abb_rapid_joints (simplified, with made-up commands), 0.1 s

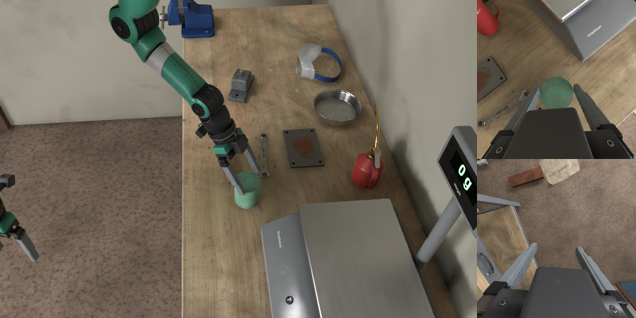R joints -14 40 14 0 -55 14, 383 -105 102, 0 0 -100, 0 -100 0, 80. L joints 72 -36 94 -3 -31 5, 40 343 86, 12 45 -88, 97 -25 0, 70. Torso joints 602. Base. Camera 725 500 971, -64 -17 -75, -26 97 0
T_ROB_R: MoveAbsJ [-13.9,40.4,14.4,0.0,-54.7,13.9], v10, fine, tool0;
T_ROB_R: g_MoveTo 80.0;
T_ROB_L: MoveAbsJ [72.4,-35.6,94.4,-2.6,-31.0,4.8], v10, fine, tool0;
T_ROB_L: g_MoveTo 70.4;
Set_torso [601.7];
Set_base [0.0,0.0,0.0];

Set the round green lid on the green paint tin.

T_ROB_L: MoveAbsJ [72.5,-35.3,93.9,-2.4,-30.7,4.6], v20, fine, tool0;
T_ROB_L: g_MoveTo 79.8;
Set_base [-0.3,0.2,0.0];
